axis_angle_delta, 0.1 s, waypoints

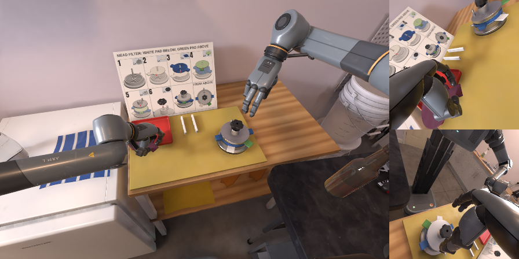R 552 -249 231, 0 0 -100, -68 73 0, 84, tips 16 -3 123, 28 97 125, 6 97 125, -13 40 66. L 520 113 74, -1 1 -100, -83 56 1, 11, tips 17 -26 108, 25 -64 110, 6 -44 67, -13 -42 59. Base. Head -5 50. Camera 127 -7 628, 64 -6 -77, -9 -100 0

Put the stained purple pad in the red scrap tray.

right position: 0.0 0.0 0.0; rotation: 0.21 0.43 -0.88 0.9; gripper: 8.4; thumb: 0.0 0.0 0.0; index: 0.0 0.0 0.0; middle: 0.0 0.1 0.0; ring: 0.0 0.0 0.0
left position: 4.7 -0.9 0.0; rotation: 0.03 -0.04 1.00 14.0; gripper: 0.0; thumb: 0.1 -0.9 -0.4; index: -0.1 1.0 -0.5; middle: 0.0 0.0 -0.2; ring: 0.0 0.0 -0.1
base: 0.0 0.0 -0.1
head: 0.2 -1.0
